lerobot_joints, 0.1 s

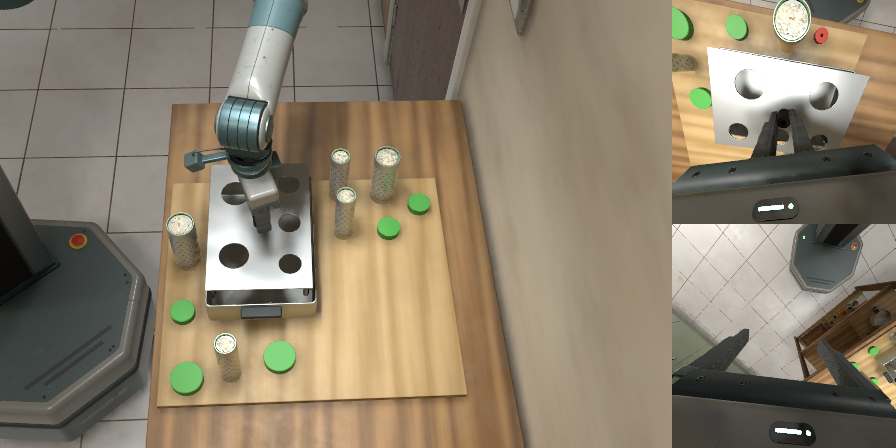R joints 111 58 -89 129 -70 97 -108, 441 -280 321, 0 0 -100, 0 100 0, 128. L joints 90 60 -98 114 -96 84 -58, 544 355 128, 2 5 -100, -92 39 0, 21. Torso joints 740. Base. Camera 1124 -74 1252, -37 39 -85, 68 73 4
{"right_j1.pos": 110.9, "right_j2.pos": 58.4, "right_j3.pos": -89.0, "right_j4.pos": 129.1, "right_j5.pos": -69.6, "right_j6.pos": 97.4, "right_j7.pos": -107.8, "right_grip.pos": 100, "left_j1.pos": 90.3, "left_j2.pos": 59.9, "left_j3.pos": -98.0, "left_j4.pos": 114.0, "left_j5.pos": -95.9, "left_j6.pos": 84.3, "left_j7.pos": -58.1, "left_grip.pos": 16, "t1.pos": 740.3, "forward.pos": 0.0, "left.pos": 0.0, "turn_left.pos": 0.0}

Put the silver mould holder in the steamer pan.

{"right_j1.pos": 111.0, "right_j2.pos": 58.4, "right_j3.pos": -89.0, "right_j4.pos": 129.1, "right_j5.pos": -69.5, "right_j6.pos": 97.5, "right_j7.pos": -107.8, "right_grip.pos": 100, "left_j1.pos": 88.8, "left_j2.pos": 59.6, "left_j3.pos": -98.7, "left_j4.pos": 113.6, "left_j5.pos": -97.4, "left_j6.pos": 82.8, "left_j7.pos": -57.9, "left_grip.pos": 1, "t1.pos": 740.1, "forward.pos": 0.1, "left.pos": 0.0, "turn_left.pos": 0.0}
